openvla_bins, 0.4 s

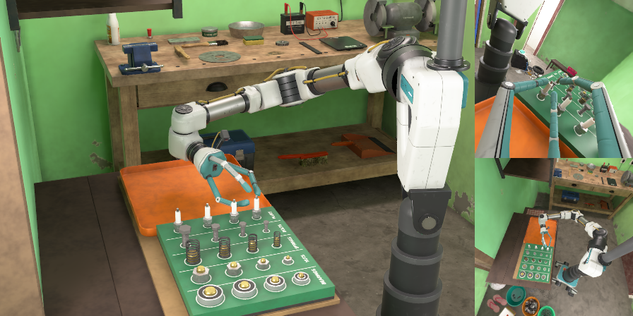R 31 88 1549, 61 46 -65, -78 21 -59, 27, tips 0 -20 200, 17 10 199, -17 10 199. Base. Camera 825, -1 -91 -41

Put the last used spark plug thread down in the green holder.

117 90 126 128 128 128 40 128 128 128 128 128 128 128 128 128 128 128 128
